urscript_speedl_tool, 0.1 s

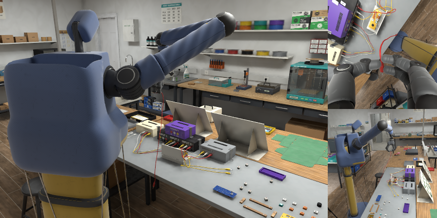R -47 404 1663, -17 98 -8, -21 -12 -97, 2, tips 0 -14 159, 15 6 161, -15 13 161. Base. Camera 890, 0 30 95, 100 1 0

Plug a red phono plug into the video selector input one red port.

speedl(in_tool([0.000, 0.000, 0.000, 0.00, 0.00, 0.00]), a=5)
rq_move(255)
set_thumb([0.000, 0.000, 0.000])
set_index([0.000, 0.000, 0.000])
set_middle([0.000, 0.004, 0.009])
set_base([0.001, 0.000, 0.01])
